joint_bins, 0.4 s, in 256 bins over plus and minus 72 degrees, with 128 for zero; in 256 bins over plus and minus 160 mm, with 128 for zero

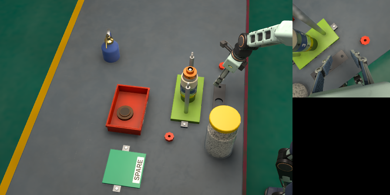R joints -16 32 -43 120 55 28 -50, 500 -159 80, 28 -7 -96, -27 -96 -1, 72. Torso joints 439. Camera 444 967 1416, 21 -56 -80, -95 -30 -4

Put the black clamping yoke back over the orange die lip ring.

100 146 102 117 119 157 208 133 128
